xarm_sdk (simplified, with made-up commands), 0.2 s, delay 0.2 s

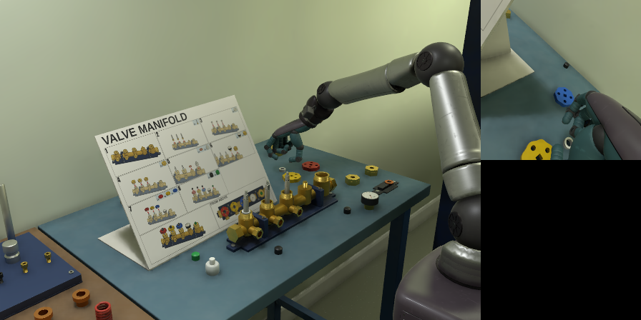R 667 -133 46, -4 14 -99, 94 34 1, 19, tips 17 23 107, 17 71 108, 6 44 74, -10 40 66, -22 39 60. Base. Camera -229 935 632, 65 -65 -38, -71 -70 -1
arm.set_servo_cartesian([666.9, -132.9, 45.5, 179.3, -8.5, 109.8])
arm.set_gripper_position(167)
arm.move_thumb(16.8, 23.2, 106.8)
arm.move_index(16.8, 70.5, 107.9)
arm.move_middle(6.3, 43.6, 73.8)
arm.move_ring(-9.8, 40.1, 65.9)
arm.move_little(-21.7, 38.7, 59.8)
base.move(0.0, 0.0, 0.0)

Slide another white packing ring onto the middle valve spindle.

arm.set_servo_cartesian([698.3, -163.4, 23.1, 179.9, -8.3, 109.9])
arm.move_thumb(16.8, 23.4, 106.8)
arm.move_index(16.7, 70.4, 108.0)
arm.move_middle(6.3, 43.7, 73.3)
arm.move_ring(-9.8, 40.0, 65.6)
arm.move_little(-21.5, 38.6, 59.8)
